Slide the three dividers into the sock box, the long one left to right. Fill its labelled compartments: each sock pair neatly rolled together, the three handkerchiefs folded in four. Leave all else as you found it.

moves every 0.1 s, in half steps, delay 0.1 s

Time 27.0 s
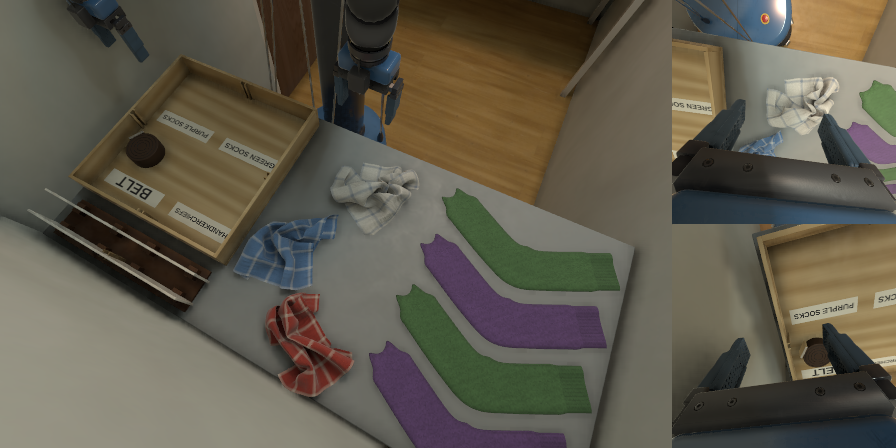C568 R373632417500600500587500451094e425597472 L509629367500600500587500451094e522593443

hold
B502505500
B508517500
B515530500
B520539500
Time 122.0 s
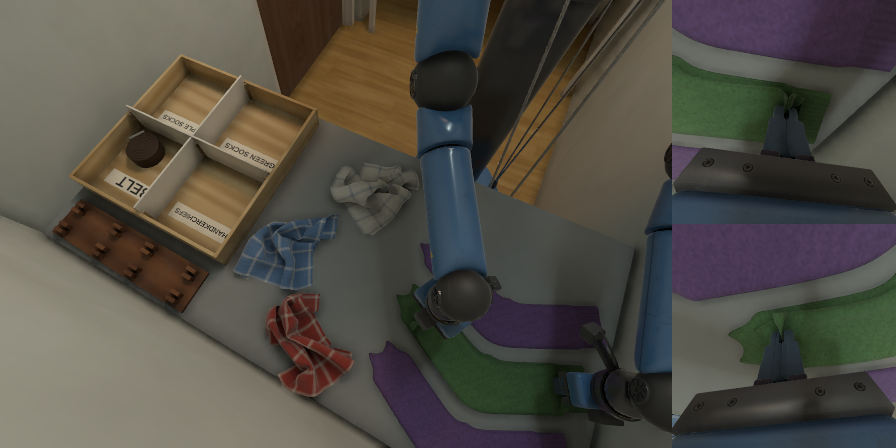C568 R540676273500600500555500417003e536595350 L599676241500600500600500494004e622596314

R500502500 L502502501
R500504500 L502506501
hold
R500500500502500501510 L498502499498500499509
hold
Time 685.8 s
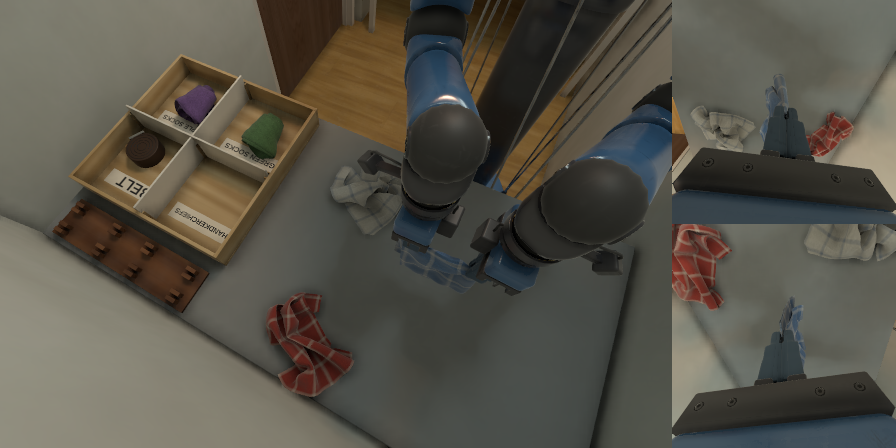C568 R525623295503600491547507588003e535593374 L548623282491600497453493412004e612593329

hold
hold
hold
hold
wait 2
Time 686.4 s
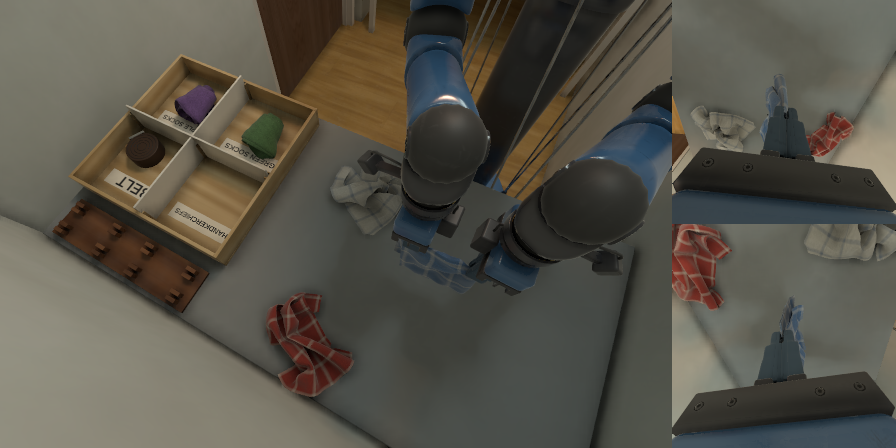C568 R525623295503600491547507588003e535593374 L548623282491600497453493412004e612593329

hold
hold
hold
B500499500
B500495500
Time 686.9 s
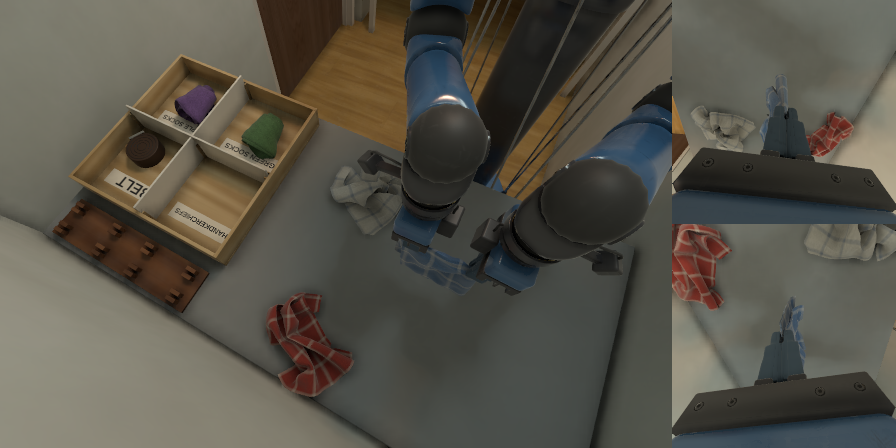C568 R525623295503600491547507588003e535593374 L547623283491600497453493412004e612593329

B500489500
B500482500
B500476500
B500470500
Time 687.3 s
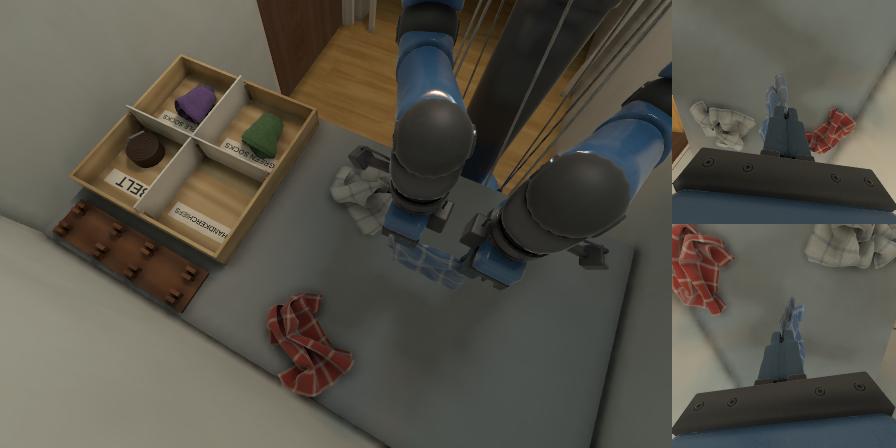C568 R519623298503600491547507588003e529593377 L542623286490599497453493412004e606593333

B500465500
B500459499
B500454499
B500451500
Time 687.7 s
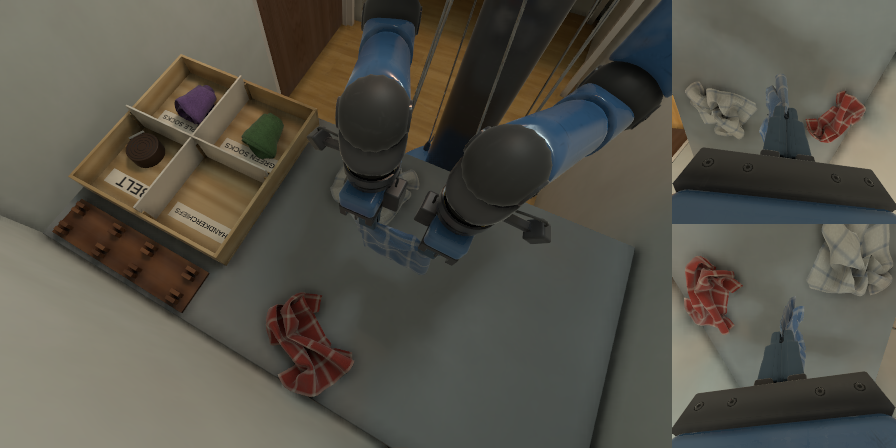C568 R503623307503600491547507588003e513593386 L526623295490599497452493412004e591593342

B500447500
B500444500
B500441500
B500440499
